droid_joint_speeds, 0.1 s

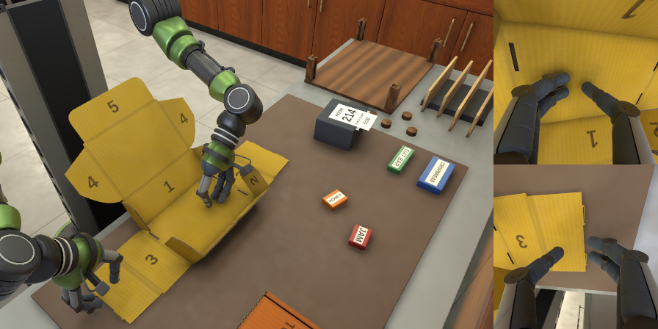R joints 10 19 59 45 -98 66, 532 -206 57, -3 15 -99, 19 -97 -15, 33, tips 0 -25 146, 12 25 147, -12 25 147. L joints 0 2 76 56 -73 86, 478 101 35, 5 -24 -97, 19 -95 24, 16, tips 0 17 146, 12 -16 147, -12 -16 147. Torso joints 758. Base. Camera 996 -258 733, -54 49 -68, 67 74 0

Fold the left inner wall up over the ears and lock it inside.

[-0.01, 0.03, -0.05, 0.00, 0.02, -0.01, 0.74, 0.000, 0.000, 0.000, 0.000, 0.000, 0.000, 0.000, 0.000, 0.000, 0.00, 0.00, 0.00, 0.00, 0.00, 0.00, 0.75, 0.000, 0.000, 0.000, 0.000, 0.000, 0.000, 0.000, 0.000, 0.000, 0.000, 0.000, 0.000, 0.00]
